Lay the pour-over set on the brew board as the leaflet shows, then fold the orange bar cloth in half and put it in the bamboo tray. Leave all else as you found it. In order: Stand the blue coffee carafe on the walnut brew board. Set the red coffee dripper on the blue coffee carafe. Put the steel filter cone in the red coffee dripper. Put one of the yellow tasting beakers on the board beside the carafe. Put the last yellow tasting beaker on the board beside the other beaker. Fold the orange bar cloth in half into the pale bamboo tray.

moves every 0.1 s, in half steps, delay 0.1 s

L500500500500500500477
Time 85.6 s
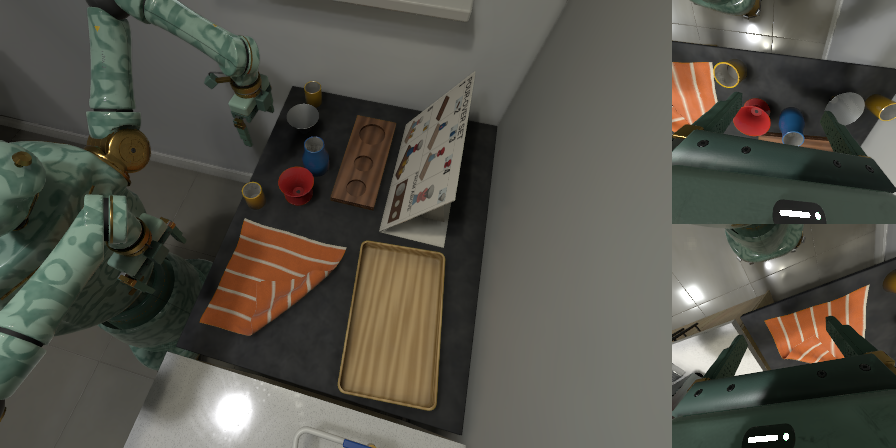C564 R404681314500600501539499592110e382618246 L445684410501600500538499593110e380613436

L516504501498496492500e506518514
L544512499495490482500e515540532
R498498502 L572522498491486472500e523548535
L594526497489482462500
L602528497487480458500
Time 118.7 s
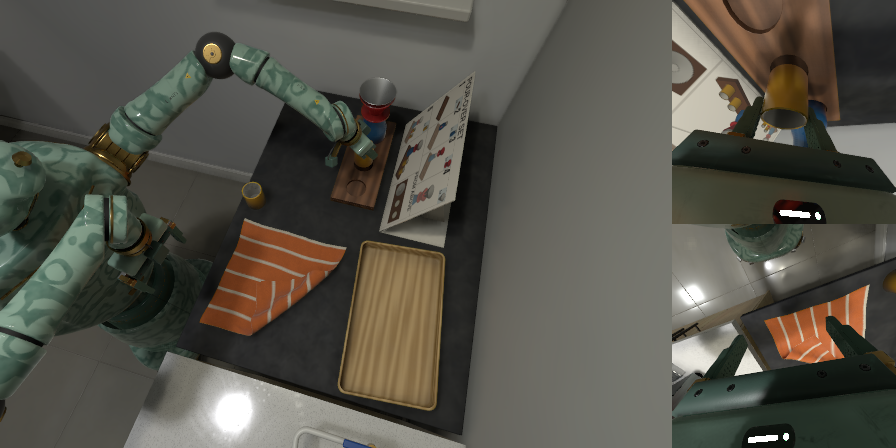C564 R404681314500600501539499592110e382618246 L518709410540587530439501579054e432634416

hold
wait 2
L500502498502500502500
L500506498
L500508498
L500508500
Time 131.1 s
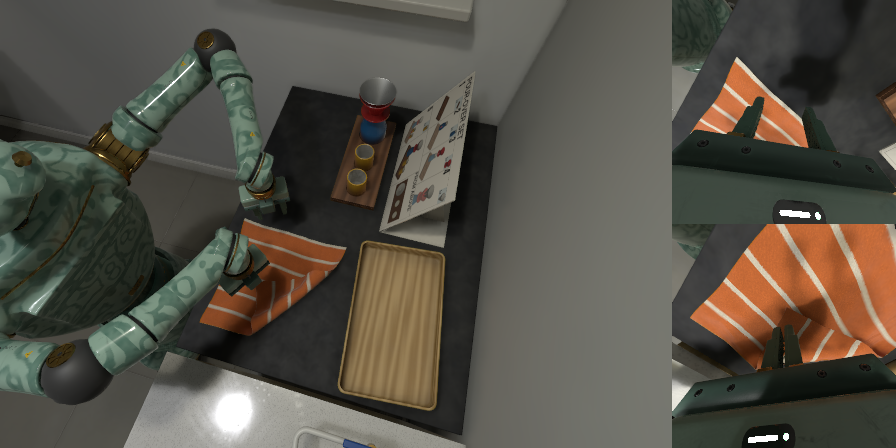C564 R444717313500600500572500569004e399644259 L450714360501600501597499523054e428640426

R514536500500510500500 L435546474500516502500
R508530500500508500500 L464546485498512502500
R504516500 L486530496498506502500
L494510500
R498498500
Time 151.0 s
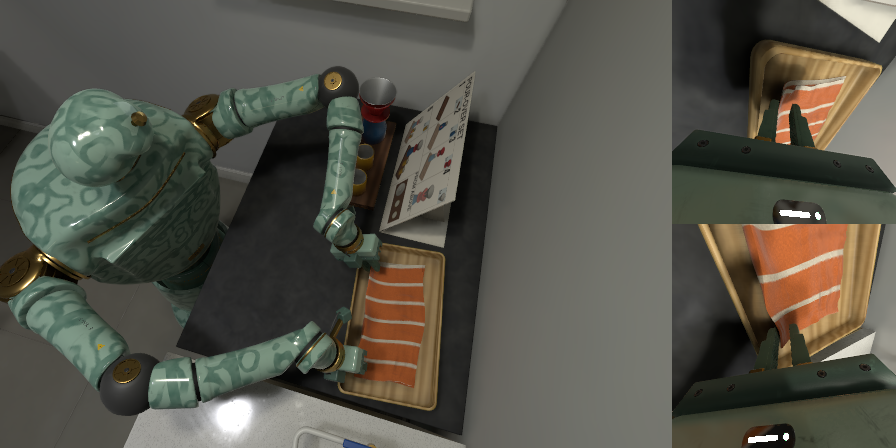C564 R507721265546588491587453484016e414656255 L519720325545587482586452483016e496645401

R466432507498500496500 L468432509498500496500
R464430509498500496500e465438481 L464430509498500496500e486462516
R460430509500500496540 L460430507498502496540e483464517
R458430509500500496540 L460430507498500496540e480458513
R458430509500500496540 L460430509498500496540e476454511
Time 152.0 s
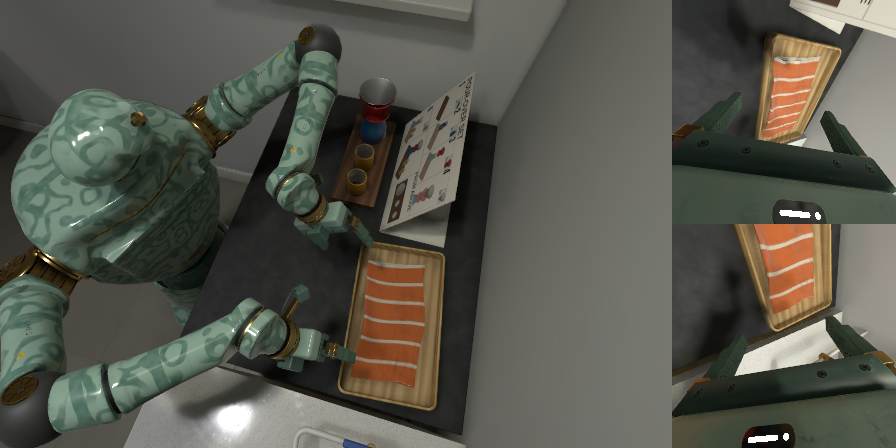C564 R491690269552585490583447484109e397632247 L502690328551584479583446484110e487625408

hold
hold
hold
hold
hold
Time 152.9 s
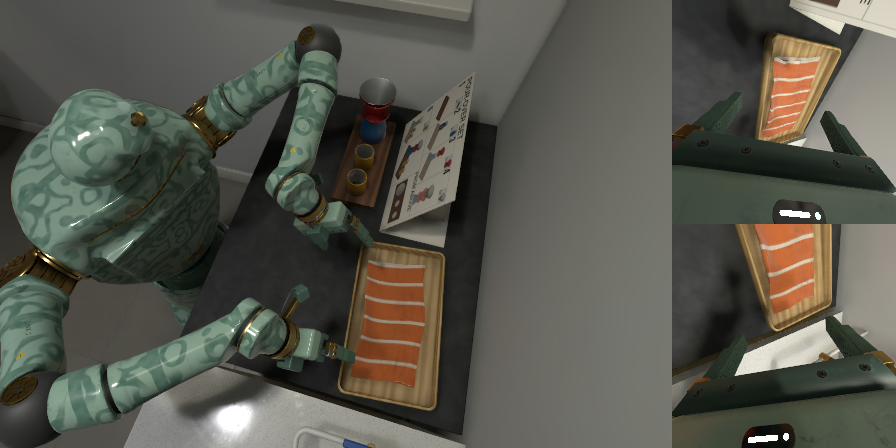C564 R490690269552585490583447484109e396632247 L502690328551584479583446484110e487625408

done
